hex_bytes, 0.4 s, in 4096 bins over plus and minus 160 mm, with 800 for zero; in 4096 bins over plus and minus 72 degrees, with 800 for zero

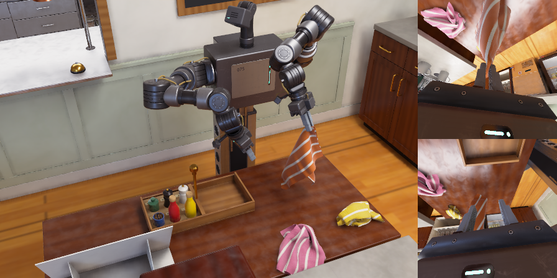R 109 1019 1348, 37 91 21, -48 0 87, 50. L 339 911 1356, 34 91 -25, 60 0 80, 9. Base. Camera 1272, -3 57 82, 100 4 0

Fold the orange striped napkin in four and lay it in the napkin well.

8008008008008008008BA800800800800800800FF5800800800
